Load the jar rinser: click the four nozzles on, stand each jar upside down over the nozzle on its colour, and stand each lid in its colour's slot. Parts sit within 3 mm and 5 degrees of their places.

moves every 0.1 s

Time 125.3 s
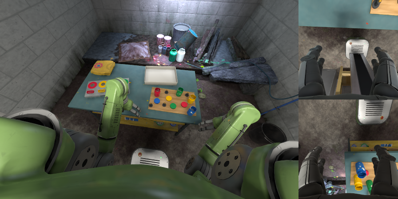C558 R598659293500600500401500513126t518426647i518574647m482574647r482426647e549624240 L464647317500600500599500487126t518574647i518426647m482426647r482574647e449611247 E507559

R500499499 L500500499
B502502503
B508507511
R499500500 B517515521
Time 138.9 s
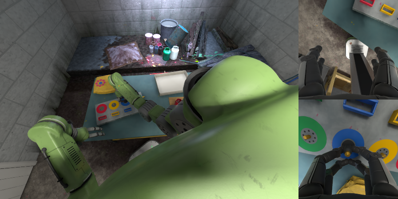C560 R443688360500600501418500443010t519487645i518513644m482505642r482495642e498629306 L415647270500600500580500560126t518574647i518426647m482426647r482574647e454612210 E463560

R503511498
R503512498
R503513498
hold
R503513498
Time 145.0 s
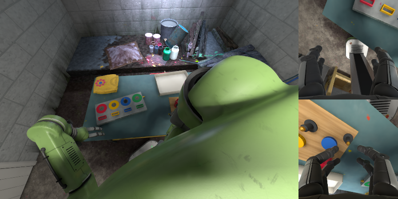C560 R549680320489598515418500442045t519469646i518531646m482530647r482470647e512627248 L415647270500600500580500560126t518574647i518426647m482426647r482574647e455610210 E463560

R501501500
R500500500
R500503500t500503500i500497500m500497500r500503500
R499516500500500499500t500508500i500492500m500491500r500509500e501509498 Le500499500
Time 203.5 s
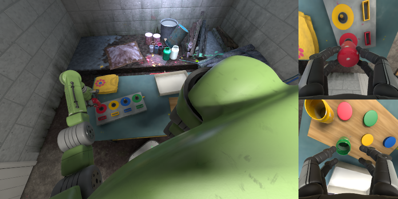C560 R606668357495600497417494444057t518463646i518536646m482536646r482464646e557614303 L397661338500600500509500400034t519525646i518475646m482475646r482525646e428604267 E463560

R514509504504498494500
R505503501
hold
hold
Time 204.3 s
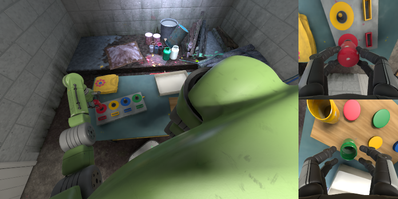C560 R610675359500600500418500442057t518463646i518536646m482536646r482464646e557618302 L397668337500600500509500400034t519525646i518475646m482475646r482525646e428606267 E463560

R499522499 L499525499i501524491m501525491r501475491
R500518498 L499520499i501524491m501525491r501475491
R500513499 L500514498i501524492m501525491r501476491
R500506499 L500507498i501524492m501524491r501476491
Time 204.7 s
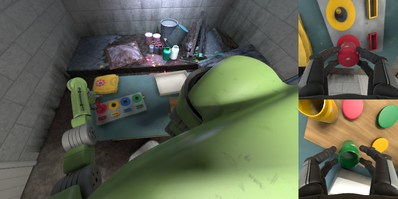C560 R610683359500600500418500442057t518463646i518536646m482536646r482464646e557621302 L397676337500600500509500400034t519525646i518475646m482475646r482525646e428609266 E463560

Li501524492m501524491r501476491
Li501524492m501524491r501476491
Li501524492m501525491r501476492
Li501524492m501525491r501476492
Li501524492m501525491r501476492
Li502524492m502524491r502476491
Li502523492m502524491r502476491
R499499499 Li502523492m502524491r502476491
Li502523492m502524491r502476492
Li502524492m502525491r502476492
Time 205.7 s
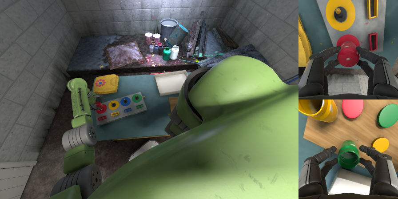C560 R610683359500600500418500442057t518463646i518536646m482536646r482464646e557621302 L397676337500600500509500400034t519525646i518475646m482475646r482525646e428609266 E463560

Li502524492m502525491r502476492
Rt500505500i500495500m500495500r500505500 Lt499492498i501512497m501513497r501487497
R500500498t500511500i500489500m500489500r500511500 L500499499t500499500i500501500m500501500r500499500
Rt500512500i500489500m500489500r500511500 Lt500501500i500499500m500499500r500501500
Rt500506499i500491499m500491499r500509499 Lt500501500i500499500m500499500r500501500
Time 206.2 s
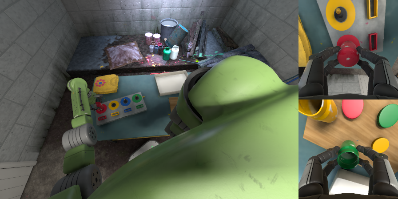C560 R610683359500600500418500442039t518472647i518527647m482528647r482473646e557621302 L397676337500600500509500400039t519528646i518473646m482472646r482528646e428609267 E463560

Rt500513496i500480494m500480494r500520494 Lt500502500i500499500m500499500r500501500
Rt500522492i500468487m500468487r500531488 Lt500502500i500498500m500498500r500502500
Rt500520492i500471488m500471488r500528489 Lt500508500i500491500m500491500r500509500
Rt500514495i500479493m500479493r500521493 Lt500510500i500489500m500490500r500510500
Ri500480494m500480494r500520494 Lt500506500i500493500m500493500r500506500
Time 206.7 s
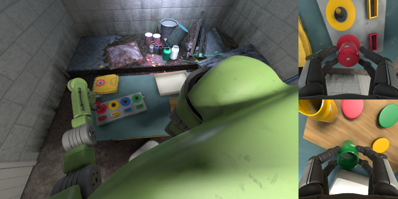C560 R610683359500600500418500442036t519474646i518526646m482526646r482474646e557621302 L397676337500600500509500400056t519536646i518464646m482464646r482536646e428609266 E463560

R494493499500500502500t500513496m500481494 L500490498i500498500m500498500
R486483499499499505500 L500477498
R471481500499498509500 L502470500501500497500
R456487500499496512500t499514496i500478493m500479493r500522493 L506471501503500493500
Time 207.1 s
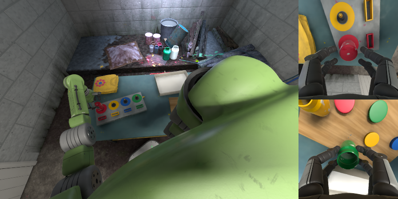C560 R601678359492600499420493441036t519474646i518526646m482526646r482474646e556619302 L397667338502600501509501400057t519537646i518464646m482463646r482536646e428607266 E463560

R446494501498495515500t499517495i500475491m500476491r500525491 L510477502505500490500
R444496501498495516500t499519493i500473489m500473489r500527489 L515485502506500487500
R443497500497495517500t500520493i500471489m500472489r500529489 L519493503507500485500
R443497500498495517500i500472489r500528489 L520500502507500484500
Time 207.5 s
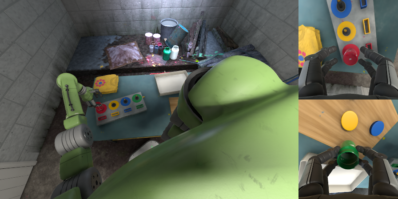C560 R581676360474596495426477436035t519474646i518526646m482525646r482474646e551616301 L404662339518598509510507401057t519537646i518464646m482463646r482536646e426604264 E463560

R443496500498495517500 L520504502507500484500
R443495499498495517500 L519504502507500484500
R443495499497495517500 L518503502508500484500
R443494499497495518500 L517502502508500484500
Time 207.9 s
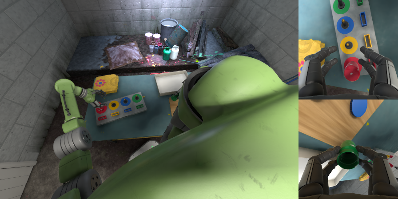C560 R555674360451587489440458432035t519474646i518526646m482525646r482474646e547612300 L413663341541589520513516402057t519537646i518464646m482463646r482536646e425606262 E463560

R443493499498495518500 L517502502507500485500
R444492499498495518500 L516502502507500485500
R444491499498495518500 L516501502507500484500
R444490499498495518500 L515500501508500484500
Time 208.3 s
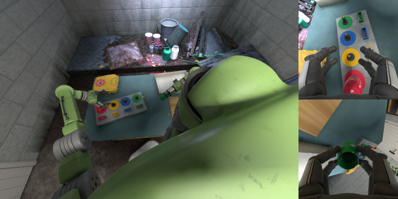C560 R531671360433572482457443430035t519474646i518526646m482525646r482474646e543609301 L421664343559576528517522404057t519537646i518464646m482463646r482536646e423608260 E463560

R444489499498495518500 L514498502508500485500
R444489499497495518500t499518493i501472489m501473489r501527489 L515499501507500485500
R444488499497495518500 L514496501507500485500
R444488498498495519500 L514497501508500484500
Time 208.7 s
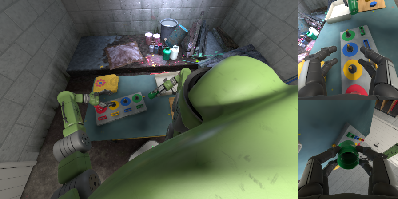C560 R508666360419553474478432430035t519474645i518526646m482526646r482474645e540609304 L427662344574558535522528407057t519537646i518464646m482463646r482536646e422611259 E463560

R444486498498495519500 L513496501508500484500
R444486498497495520500t499519494i501471489m501472489r501528490 L513495501507500484500
R445485499497495520500i501471488m501471488r501528489 L513493501507500485500
R446485499498495520500 L514493501508500485500
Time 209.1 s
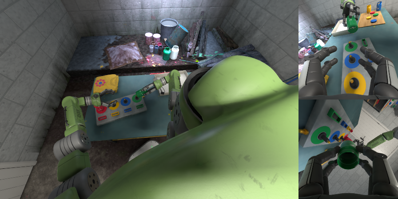C560 R485660359411529466502427432035t519474646i518525646m482525646r482474646e535610309 L433660346584537540529532410057t519537646i518464646m482463646r482536646e421612259 E463560

R447484499498495519500i501471489m501472489r501528489 L513492501508500485500
R448484498497495519500 L513491502507500484500
R454486498498496517500 L513490502507500484500
R463489497498497513500i501472489m501472489r501528489 L512488502508500485500
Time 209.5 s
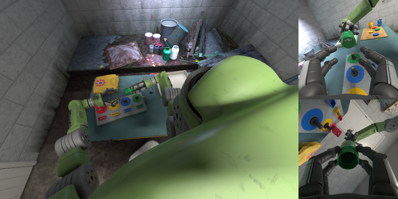C560 R466654359409506459525429435035t519474646i518525646m482525646r482474646e528612316 L439656347590513542536534413057t519537646i518464646m482463646r482536646e420614262 E463560

R477493496499498508500 L515489504507500487500
R490496497 L521490507505500491500
Rt500512496i501481494m501481494r501519494 L525494509502500495500
R501499498500501501500i501481494m501481494r501519494e500499501 L524497509e512509503
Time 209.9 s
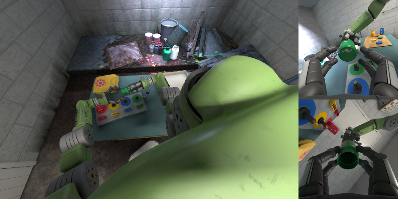C560 R462652358409501458529429436036t519474646i518526646m482526646r482474646e526613318 L446653350590501543540534415057t519537646i518464646m482463646r482536646e423615264 E463560

Ri501481494m501481494r501519494e500522491 L517498506
Rt499513496i501480493m501481493r501520493e500523491 L508499501
R499499499t499514496i501480493m501480493r501521493 L501499499
Ri501479493m501480493r501521493
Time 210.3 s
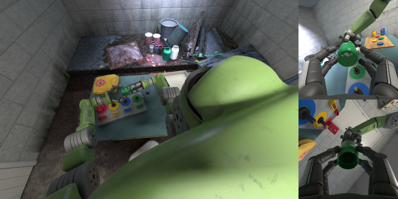C560 R461652358409500458529429436036t519474646i518526646m482526646r482474646e526612318 L450652352590501543540534415057t519537646i518464646m482463646r482536646e425617264 E463560

Ri501479493m501480493r501521493
Ri501480493m501480493r501521493
Ri501480493m501480493r501521493
R501499498i501480493m502480493r501521493 L501498497
Ri502480493m502480493r502521493
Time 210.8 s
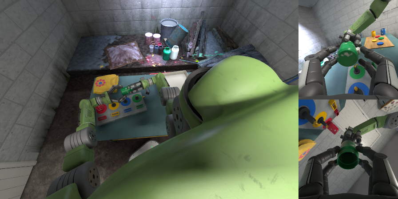C560 R462652358409500458529429436036t519473646i518526646m482526646r482474646e526612318 L450652352590501543540534415057t519537646i518464646m482463646r482536646e425617264 E463560

Ri502480493m502480493r502521493
R500499498i502480493m502480493r502521493
Ri502480493m502480493r502521493
Ri502480493m502480493r502521493 Lt499497500i500503500m500503500r500497500
Ri502480493m502480493r502521493 L501499500t499491500i500509500m500509500r500491500
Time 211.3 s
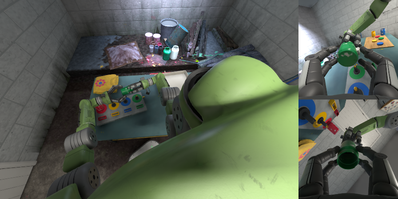C560 R462652358409500458529429436036t519473646i518526646m482526646r482474646e526612318 L450652352590501543540534415054t518535646i518465646m482465646r482535646e425617264 E463560

Ri502480493m502480493r502521493 L502499501500501500500t500488500i500512500m500512500r500488500
Ri502480493m502480493r502521493 Lt500498500i500504500m500504500r500496500
Ri502480493m502480493r502521493 Lt500490498i500516496m500516496r500484496
Ri502480493m502480493r502521493 Lt500481494i500527490m500528490r500472490
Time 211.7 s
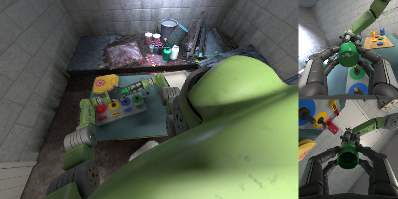C560 R462653358409500458529429436036t519473646i518526646m482526646r482474646e526612318 L451652353591501542539534415036t518526646i518474646m482473646r482527646e425616265 E463560

Ri502480493m502480493r502521493 Lt500476491i500534485m500535485r500464485
Rt500510497i501485496m501486496r501515496 L500499498t500479492i500531487m500533486r500467486
Rt500503499i500496499m500496499r500504499e500503500 Lt500481493i500528489m500530488r500470488
R501499499t500499500i500501500m500501500r500499500 Lt500483494i500527490m500528489r500471489
Rt500499500i500501500m500501500r500499500e500504500 Lt499487496i500521493m500523492r500477492
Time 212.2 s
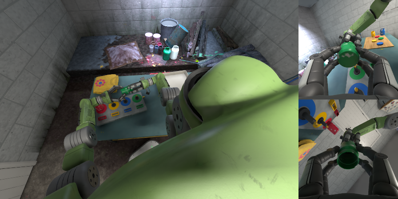C560 R462652358409500458529429436039t519472646i518527646m482527646r482472646e526613318 L451652353591501542539534414033t519525646i518475645m482474646r482526646e425617265 E463560

Rt500499500i500501500m500501500r500499500 Lt499491497i500516495m500518494r500482494
Rt500498500i500502500m500502500r500498500 Lr500481494
Rt500494500i500507500m500507500r500494500 Lr500481494
Rt499491500i500510500m500510500r500492500 Lt500489497i500517495m500519494r500480494
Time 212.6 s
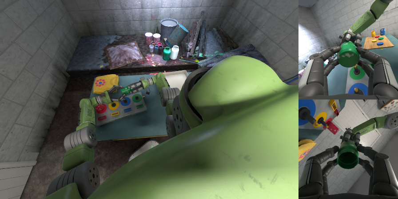C560 R462652358409500458529429436045t519469646i518530646m482530646r482469646e526613317 L451652353591501542539534415035t518526646i518475646m482474646r482527646e425617265 E463560

Rt499494500i500507500m500507500r500494500
R501499499t500498500
R514499505r500499501 L493499495
R530500512501500499500i500500501 L486499492500500502500
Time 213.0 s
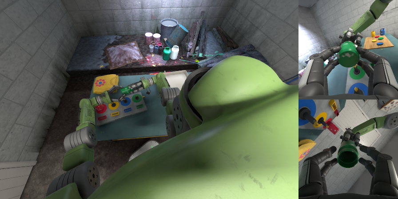C560 R464652359409500458529429436057t518463646i518537646m482536646r482463646e527613318 L450652352591501542539534414034t519526646i518475646m482474646r482527646e425616265 E463560

R544503514502503494500t500500501 L489500493498500506500
R551507511503507488500 L499500498495500510500
R555510504504509485500 L506500500494500512500
R556509499504509484500 L508499501494500513500
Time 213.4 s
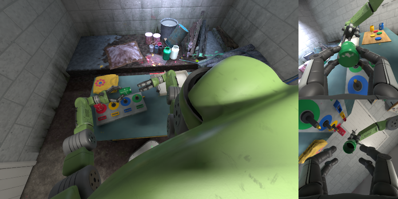C560 R484655364407514466514429431057t519463647i518537647m482536646r482463647e535611316 L448653351590514541535534413034t519526646i518475646m482474646r482527646e426617261 E463560

R555509496504509483500 L509500502494500514500
R555509496504509483500 L508500503494500514500
R555509495504509484500 L507501504494500513500
R555508495504509484500 L508501504494499513500
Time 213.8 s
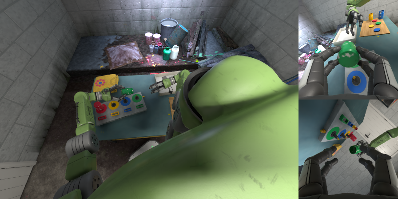C560 R507660364409537480489432427057t519463647i518537647m482536646r482463647e541610307 L451654353585534539529532410034t519526646i518475646m482474646r482527646e429616260 E463560

R555507495504508484500 L509500503494499513500
R556506495504508485500 L510500502494500513500
R556506495504508485500 L509499503494500513500
R556506495504508485500 L509500503494500514500
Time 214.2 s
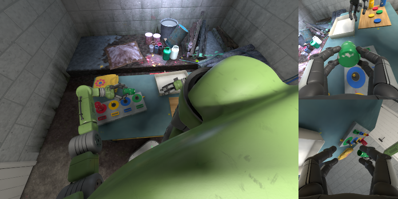C560 R527663363416554492469440427057t519463647i518537647m482536646r482463647e546610301 L454655355578551536524529407034t519526646i518475646m482474646r482527646e433614260 E463560

R555505495503508485500 L509500503494500514500
R555505494503508485500 L509500503494500513500
R555504493502506485500 L508500503494500513500
R555504490500504484500 L509501503494500514500
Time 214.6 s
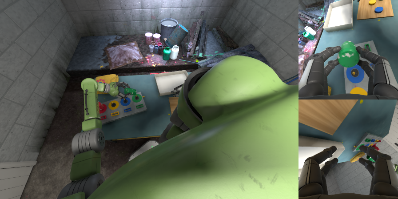C560 R553666361430572504447453429057t519463647i518536647m482536646r482463647e550611298 L457656357565570530518525405034t519526646i518475646m482474646r482527646e437611263 E463560

R555504489498503484500 L509500503494500514500
R555504488498503484500 L510500503494500513500
R555502489498503484500 L509500503494500513500
R555502489498503484500 L509501503494500513500
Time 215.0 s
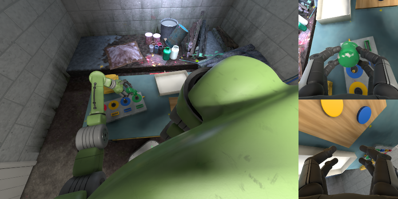C560 R576668357447585505435463433057t519463647i518536647m482536646r482463647e555611299 L461657358550583524514519403034t519525646i518475646m482474646r482527646e442607267 E463560

R555501488498502484500 L509501503494500513500
R555500488498502484500 L510501503494500514500
R555499488498503485500 L510501503494500514500
R555499488498503485500 L510501503494500513500
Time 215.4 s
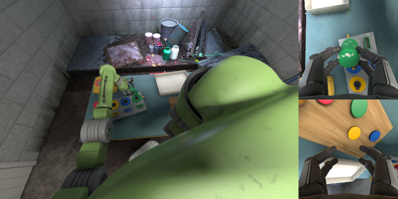C560 R599669352466594504426476437057t519463647i518536647m482536646r482463647e562613300 L464658360533593516511513401034t519525646i518475646m482474646r482527646e448602273 E463560

R554499488498502484500 L510502503493500513500
R554498488498502484500 L509501504494500514500
R553497488498503485500 L509501503494500514500
R552497488499503485500 L509501503494500513500
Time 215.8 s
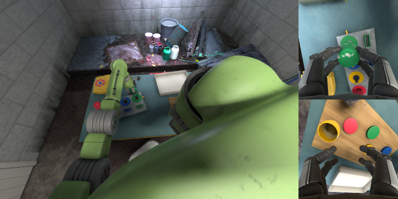C560 R622669347485599501420489440057t519463647i518536647m482536646r482463647e569614301 L467659362515599507509505401034t519525646i518475646m482474646r482527646e454596280 E463560

R544499490499502487500 L508502502495500512500
R535502492499501490500 L507505502496500510500
R520502495499501493500 L504504500497500507500
R508500497500500496500 L501501499499500503500
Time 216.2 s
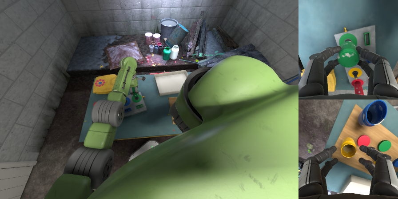C560 R637670344499600500418499443057t519463647i518536647m482536646r482463647e573615302 L470661363500600500509500400034t519525646i518475646m482474646r482527646e459590286 E463560

R500499499e500500501 Le501506500
hold
Li501517495m501519495r501480494
Li501517495m501519495r501480494
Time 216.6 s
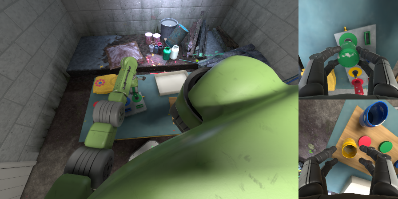C560 R638670344500600500418500442057t519463647i518536647m482536646r482463647e573615302 L470661363500600500509500400034t519525646i518475646m482474646r482527646e460591286 E463560

Li501517494m501519494r501480493
Li501517495m501519494r501480494
R499499500
Li501517495m501518494r501480494
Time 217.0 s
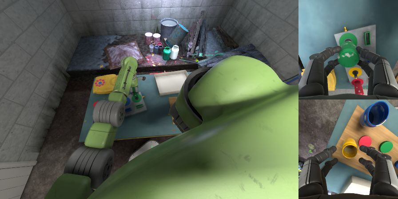C560 R637670344500600500418500442057t519463647i518536647m482536646r482463647e573615302 L470661363500600500509500400034t519525646i518475646m482474646r482527646e460591286 E463560

R499499499 Li501517495m501518494r501480494
Li501516495m501518494r501480494
Li501516495m501518494r501480494
R499502498 L501503498i501516495m501518494r501480494
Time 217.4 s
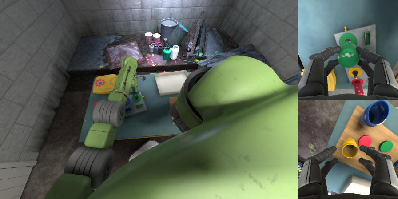C560 R637670345500600500418500442057t519463647i518536647m482536646r482463647e573615302 L470661363500600500509500400035t519525646i518475646m482474646r482527646e460591286 E463560

R497511498 L502515498i501516495m501518494r501480494
R496519498 L502525499499500500500i501516495m501518494r501480494
R497523498 L501528498i501517495m501518494r501480494
R499521499 L500523499i501517495m501518494r501480494
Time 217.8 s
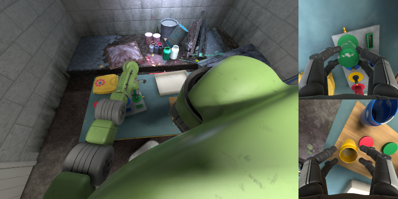C560 R636678344500600500418500442057t519463647i518536647m482536646r482463647e572617301 L470671363500600498509498400034t519525646i518475646m482474646r482527646e460592288 E463560

R499517498 L500518498i501516495m501518494r501480494
R500511498 L500510498i501516495m501518494r501480494
L500505497i501516495m501518494r501480494
Li501517495m501518494r501480494
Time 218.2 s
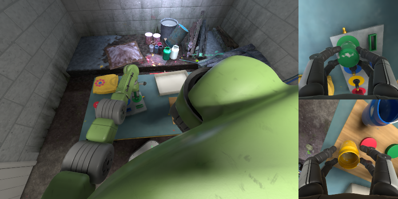C560 R636682344500600500418500442057t519463647i518536647m482536646r482463647e572619301 L470675363500600499509499400035t519525646i518475646m482474646r482527646e460593289 E463560

Li502517495m502518495r501480494
R499499499 Lt499489497i502517495m502518495r502480494
Li502517495m502518495r502480494
Li502516495m502518494r502480494
Li502516495m502518494r502480494
R499499498 Lt500487496i502519494m502521493r502477492
Lt500489496i502516495m502518494r502480493
Li502516495m502518494r502480493
Li502517495m502518494r502480494
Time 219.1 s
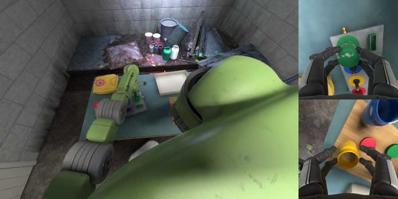C560 R636682344500600500418500442057t519463647i518536647m482536646r482463647e572619301 L471675363500600499509499400034t519525645i518475646m482474646r482527646e460593289 E463560

Rt500502500i500498500m500499501r500502500 Lt499491497i501515496m501516495r501483495
Rt500508500i500492500m500493501r500507500 Lt500496499i501506498m501507498r501493498
R499500499t500512500i500488500m500488501r500512500 L499498498t500501500i500499500m500499500r500501500
Rt500502499i500497499m500497499r500503499 Li500499500
Rt500510497i500486496m500486496r500515496 Lt500501500i500499500m500499500r500501500
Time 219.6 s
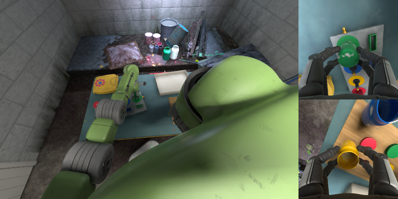C560 R636682344500600500418500442041t519472647i518529647m482529647r482471647e572619301 L470675363500600499509499400038t519527646i518473646m482472646r482529646e460593289 E463560

Rt500518494i500475491m500477492r500524492 Lt500502500i500498500m500498500r500502500
Rt500525491i500466486m500467487r500534486 Lt500504500i500495500m500495500r500504500
Rt500524491i500465485m500466486r500534486 Lt500508500i500490500m500492500r500508500
Rt500519493i500471489m500473490r500527490 Li500492500r500506500
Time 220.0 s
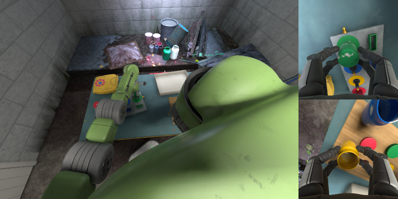C560 R636682344500600500418500442036t519474646i518527646m482526646r482474646e572619301 L470675363500600499509499400045t519530646i518470646m482469646r482531646e460593289 E463560

Rt499515495i500476492m500478493r500522492 Lt500504501i500496501
R496494499500500501500i500477492 L500494498
R488483501500499503500r500522493 L500484498
R476477503500498507500 L499475497501500499500
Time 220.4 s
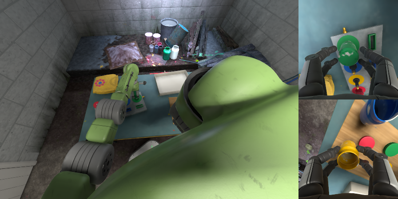C560 R635681344499600500418499442037t519474646i518527646m482527646r482474646e571619301 L470673363500600499509499400056t519536647i518464647m482464646r482536646e460593288 E463560

R462478505499497511500t500516495i500475492m500476492r500524492e493494503 L497472496501500497500
R451483505498496514500t500519494i500472490m500473490r500527490e496498503 L493477495502500494500e491504491
R446487505498496515500t500521493i500469488m500470489r500530488 L490486494503500490500
R445492504498496515500t499522492i500468487m500469488r500531487 L487495491504500488500
